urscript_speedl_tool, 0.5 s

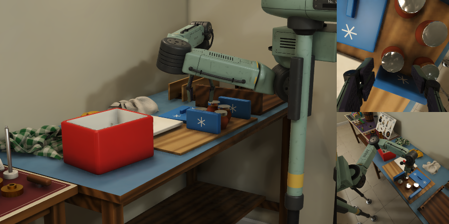R 113 476 2034, 0 100 0, 97 0 -23, 65. Base. Camera 596, 0 25 97, 100 2 0

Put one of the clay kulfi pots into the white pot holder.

speedl(in_tool([0.000, -0.001, 0.069, 0.00, 0.00, 0.00]), a=5)
rq_move(118)
set_base([0.000, 0.000, 0.000])
